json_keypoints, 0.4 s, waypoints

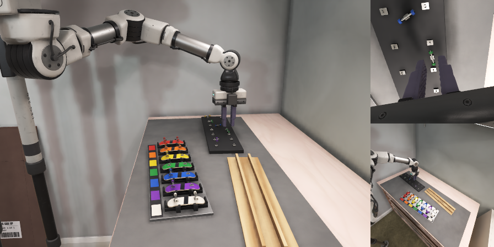R 790 174 59, 0 0 -100, 100 -2 0, 19. Base. Camera 500 -749 375, 13 94 -31, 99 -15 -2
{"arm": {"points": [790.4, 173.8, 178.9, 770.4, 174.3, 59.0, 809.8, 173.5, 58.9]}, "base": [0.0, 0.0, 0.000]}

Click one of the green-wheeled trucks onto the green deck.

{"arm": {"points": [788.5, 173.0, 156.6, 771.6, 173.3, 36.5, 807.0, 172.5, 36.7]}, "base": [-0.1, -0.2, 0.000]}
